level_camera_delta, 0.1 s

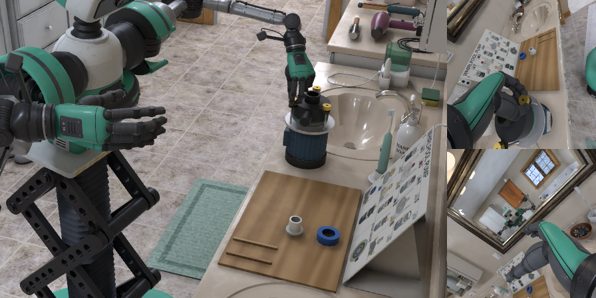R -127 492 963, 74 4 67, 67 -6 -74, 96, tips 15 -12 123, 21 106 124, 4 106 125, -13 107 122, -28 104 102. L 240 849 1736, -1 100 1, -23 -2 97, 17, tips 15 -31 124, 24 -62 125, 6 -63 125, -10 -42 56, -21 -41 52. Base. Camera 1077, 2 51 86, 100 -4 0

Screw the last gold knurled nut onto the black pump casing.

R500500500 L500499500500558501485t501484495i497510497m500508496r500499499l500500500 B500500500
